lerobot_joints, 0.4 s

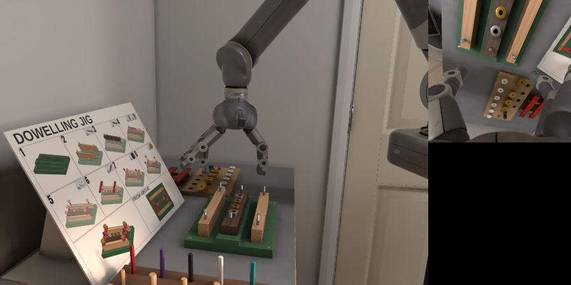R joints 3 28 -25 113 6 48 -44, 512 -202 968, 2 0 -100, 99 -14 2, 122, tips 0 -76 176, 30 125 157, 0 70 178, -30 125 157. Torso joints 799. Base. Camera 743 673 1243, -20 -95 -23, -98 20 2
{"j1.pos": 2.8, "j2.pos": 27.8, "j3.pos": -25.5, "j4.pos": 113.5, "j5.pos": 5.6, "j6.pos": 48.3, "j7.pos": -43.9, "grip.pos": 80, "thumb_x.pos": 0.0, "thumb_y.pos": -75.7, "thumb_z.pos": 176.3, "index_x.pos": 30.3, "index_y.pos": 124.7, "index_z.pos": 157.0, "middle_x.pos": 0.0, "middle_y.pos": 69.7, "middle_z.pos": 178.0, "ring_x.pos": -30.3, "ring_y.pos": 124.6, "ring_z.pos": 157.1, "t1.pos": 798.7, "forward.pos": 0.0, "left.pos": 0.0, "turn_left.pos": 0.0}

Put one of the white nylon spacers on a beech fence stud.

{"j1.pos": 18.4, "j2.pos": 32.0, "j3.pos": -18.6, "j4.pos": 107.2, "j5.pos": 4.6, "j6.pos": 48.4, "j7.pos": -72.5, "grip.pos": 62, "thumb_x.pos": 0.0, "thumb_y.pos": -64.3, "thumb_z.pos": 175.3, "index_x.pos": 30.3, "index_y.pos": 124.3, "index_z.pos": 157.5, "middle_x.pos": 0.0, "middle_y.pos": 50.2, "middle_z.pos": 177.9, "ring_x.pos": -30.3, "ring_y.pos": 124.8, "ring_z.pos": 157.2, "t1.pos": 797.8, "forward.pos": 0.0, "left.pos": 0.0, "turn_left.pos": 0.0}
